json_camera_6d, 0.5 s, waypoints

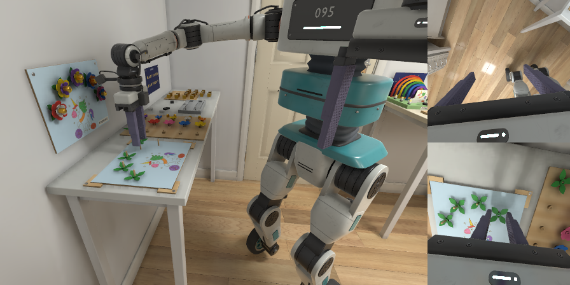R -249 -11 696, -2 89 45, 10 -44 89, 38. L 209 23 266, -2 89 45, -54 -39 75, 128. Base. Camera 352, 2 -89 -45
{"right": {"position": [-0.249, -0.011, 0.696], "rotation": [-0.994, -0.064, 0.084, 0.104, -0.445, 0.890], "gripper": 0.038}, "left": {"position": [0.209, 0.023, 0.266], "rotation": [-0.843, 0.226, -0.488, -0.537, -0.389, 0.749], "gripper": 0.128}, "base": [0.000, 0.000, 0.000]}

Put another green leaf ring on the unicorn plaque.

{"right": {"position": [-0.249, 0.009, 0.706], "rotation": [-0.994, -0.063, 0.085, 0.104, -0.445, 0.890], "gripper": 0.036}, "left": {"position": [0.208, 0.022, 0.266], "rotation": [-0.843, 0.226, -0.487, -0.537, -0.388, 0.749], "gripper": 0.128}, "base": [0.000, 0.000, 0.000]}
